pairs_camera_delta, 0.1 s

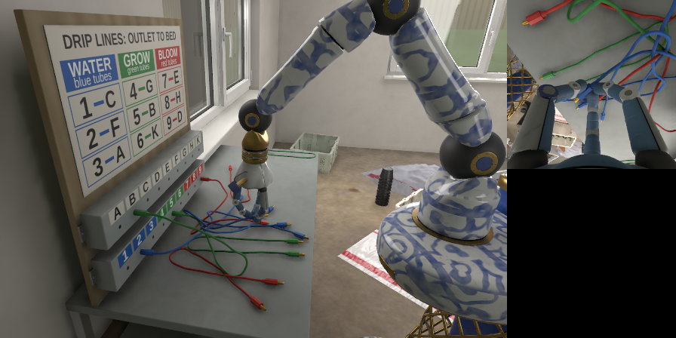R 0 114 811, -2 91 40, -52 -35 78, 8, tips 0 -17 146, 8 7 144, -5 6 142. Base. Camera 529, 0 -92 -40

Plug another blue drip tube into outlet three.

position x=-7 y=-11 z=-8 rotation rx=+0.0 ry=-8.3 rz=-3.1 grip=-8 thumb thumb_x=+0 thumb_y=+15 thumb_z=-7 index index_x=-13 index_y=-10 index_z=-9 middle middle_x=+10 middle_y=-9 middle_z=-7
